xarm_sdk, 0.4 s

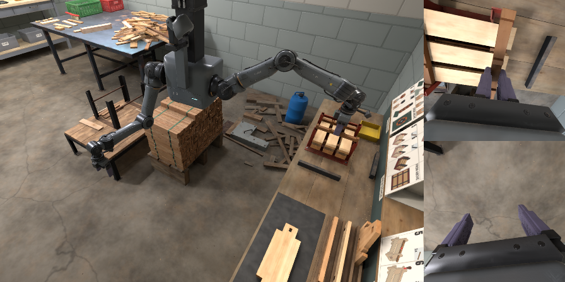R 536 -357 603, 0 0 -100, 0 100 0, 94. L -12 849 1005, 1 0 -100, 100 -10 1, 17. Base. Camera 1106 679 1746, -67 -33 -66, -45 89 2
right.set_servo_cartesian([535.7, -357.1, 603.3, 179.9, 0.0, 180.0])
right.set_gripper_position(850)
left.set_servo_cartesian([-12.4, 849.0, 1005.0, 179.6, 0.0, 84.3])
left.set_gripper_position(151)
base.move(0.0, 0.0, 0.0)

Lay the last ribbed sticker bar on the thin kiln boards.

right.set_servo_cartesian([536.3, -357.0, 603.8, 180.0, 0.0, 180.0])
left.set_servo_cartesian([-20.3, 849.7, 1005.0, 179.8, -0.1, 84.3])
left.set_gripper_position(0)
base.move(-0.1, 0.0, 0.0)
